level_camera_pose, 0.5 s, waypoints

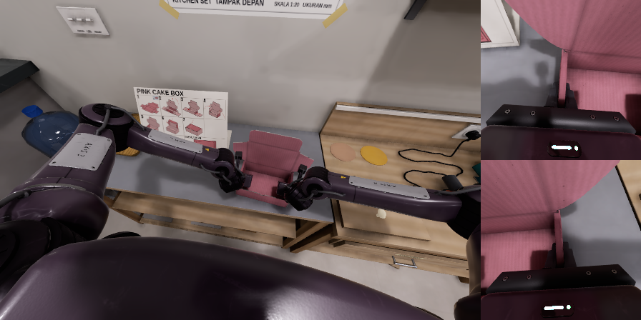R 207 633 307, 15 83 54, 96 0 -27, 9. L 4 632 364, 16 82 55, 96 0 -28, 10. Base. Head 13 54. Camera 656, 0 81 58, 100 0 0
R552658327515583554596500473009 L501658341516582555596500472010 B500500500 E500500

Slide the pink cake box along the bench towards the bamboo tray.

R552658327516583554596500473008 L501658342516581556596500472008
